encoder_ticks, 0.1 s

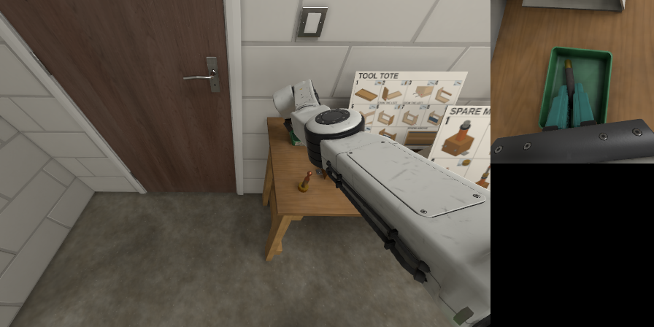R joints 10 71 76 26 80 66 72, 963 -325 28, -7 -54 -84, -99 14 0, 10. Torso joints 439. Base. Head -25 50. Camera 512 163 555, 58 -27 -77, -42 -91 0
2158,2853,2909,2349,2955,2798,2865,10,439,0,0,2048,1768,2618

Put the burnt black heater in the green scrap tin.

2158,2823,2797,2364,3073,2819,2853,25,440,0,0,2048,1767,2617
